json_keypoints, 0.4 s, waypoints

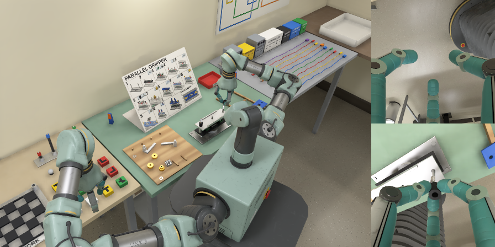R 325 -512 148, 1 1 -100, -96 -27 -1, 12, tips 0 -12 146, 13 8 146, -13 8 146. L 353 320 299, 0 0 -100, 0 -100 0, 50, tips 0 33 147, 29 -16 147, -29 -17 146. Base. Camera -174 647 1130, 39 -63 -67, -84 -55 3
{"right": {"points": [323.7, -513.5, 267.7, 339.9, -507.8, 147.9, 309.2, -516.5, 147.5], "thumb": [0.0, -11.7, 146.1], "index": [13.1, 7.5, 146.0], "middle": [-12.8, 7.8, 145.8]}, "left": {"points": [353.6, 320.2, 418.6, 353.4, 285.3, 298.5, 353.3, 355.4, 298.6], "thumb": [0.0, 33.2, 146.8], "index": [28.6, -16.3, 146.6], "middle": [-28.7, -16.5, 146.1]}, "base": [0.0, 0.0, 0.000]}

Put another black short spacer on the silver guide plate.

{"right": {"points": [327.0, -511.3, 257.7, 337.5, -507.3, 137.8, 318.3, -512.7, 137.6], "thumb": [0.0, -3.8, 142.0], "index": [2.7, 1.1, 140.7], "middle": [-2.7, 2.4, 140.8]}, "left": {"points": [353.0, 320.3, 418.7, 352.9, 285.1, 298.7, 352.8, 355.6, 298.8], "thumb": [0.0, 33.4, 146.9], "index": [28.9, -16.4, 146.7], "middle": [-28.7, -16.6, 146.0]}, "base": [0.0, -0.1, 0.000]}
